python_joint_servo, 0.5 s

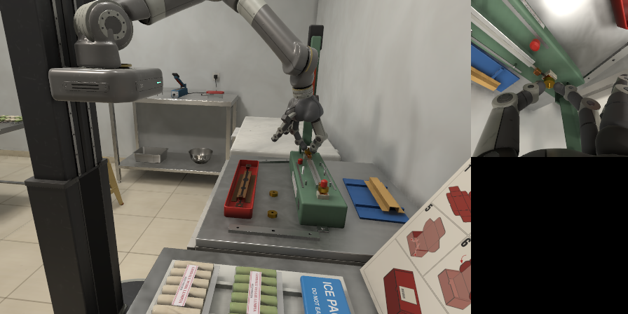R joints -50 61 -53 105 72 59 158, 643 153 105, 21 22 -95, -71 70 1, 14, tips 0 -20 176, 30 123 159, 0 18 178, -30 123 159. Torso joints 944. Base. Camera 499 -794 366, -10 94 -32, 99 11 3
arm.servo_j([-0.865, 1.063, -0.917, 1.835, 1.262, 1.025, 2.753])
arm.gripper.move(0.014)
arm.move_thumb(0.000, -0.020, 0.176)
arm.move_index(0.030, 0.123, 0.159)
arm.move_middle(0.000, 0.018, 0.178)
arm.move_ring(-0.030, 0.123, 0.159)
torso.move(0.944)
base.move(0.000, 0.000, 0.000)

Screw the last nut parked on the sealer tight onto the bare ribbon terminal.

arm.servo_j([-0.764, 1.034, -0.854, 1.761, 1.104, 1.113, 2.429])
arm.gripper.move(0.011)
arm.move_thumb(0.000, -0.021, 0.176)
arm.move_index(0.030, 0.125, 0.157)
arm.move_middle(0.000, 0.017, 0.178)
arm.move_ring(-0.030, 0.125, 0.157)
